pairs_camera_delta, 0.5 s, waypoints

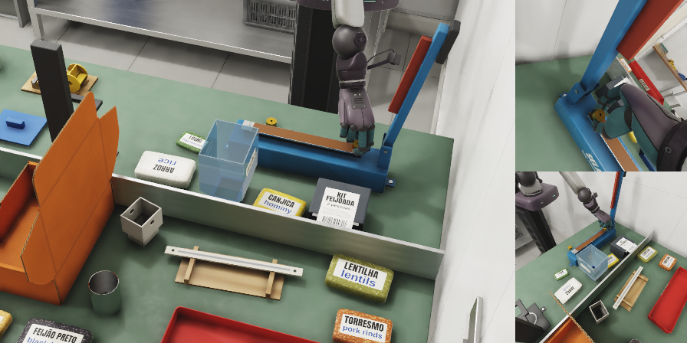R 231 -64 1670, -4 71 70, 18 70 -69, 20, tips 15 29 124, 24 64 125, 7 64 125, -10 41 57, -21 40 52. Base. Camera 2055, 4 -70 -71

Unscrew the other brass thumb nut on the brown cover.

position x=+0 y=-1 z=+0 rotation rx=+2.1 ry=-45.1 rz=-46.2 grip=-15 thumb thumb_x=+1 thumb_y=+11 thumb_z=-3 index index_x=-1 index_y=-6 index_z=-1 middle middle_x=+0 middle_y=-5 middle_z=-1 ring ring_x=-1 ring_y=+1 ring_z=-1 little little_x=+0 little_y=+1 little_z=-1 | base forward=+0 left=+0 turn_left=+0.0
